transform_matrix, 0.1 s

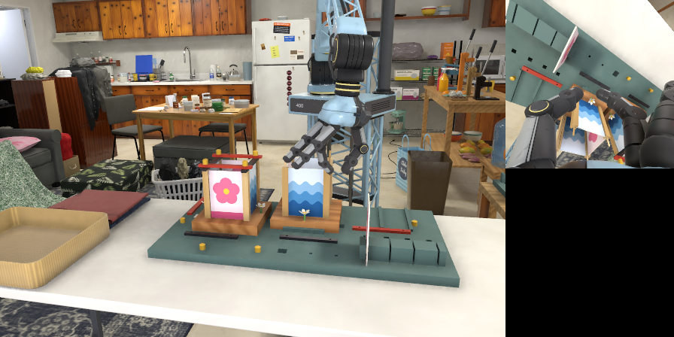R 736 461 250, 8 -6 -99, 84 -53 10, 22, tips 0 -24 176, 30 125 157, 0 21 178, -30 125 157. Base. Camera 1642 989 542, -71 -64 -27, -66 75 -3
matrix: 0.537 0.840 0.081 0.736 0.844 -0.533 -0.059 0.461 -0.007 0.100 -0.995 0.250; gripper: 0.022; thumb: 0.000 -0.024 0.176; index: 0.030 0.125 0.157; middle: 0.000 0.021 0.178; ring: -0.030 0.125 0.157
base: 0.000 0.000 0.000

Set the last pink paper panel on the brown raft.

matrix: 0.743 0.666 0.070 0.735 0.670 -0.738 -0.080 0.504 -0.001 0.106 -0.994 0.242; index: 0.030 0.124 0.157; ring: -0.030 0.124 0.157
